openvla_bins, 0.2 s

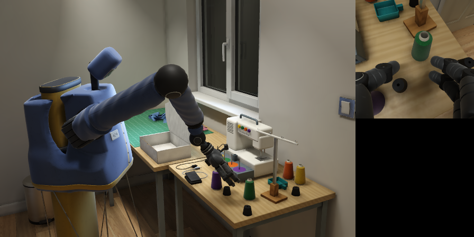R 265 283 1742, 66 73 20, -2 28 -96, 56, tips 0 -40 176, 15 38 178, -15 39 178. Camera 858, -4 -96 -27

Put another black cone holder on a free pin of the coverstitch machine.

133 143 95 127 140 128 94 128 128 128 128 128 128 128 128 128
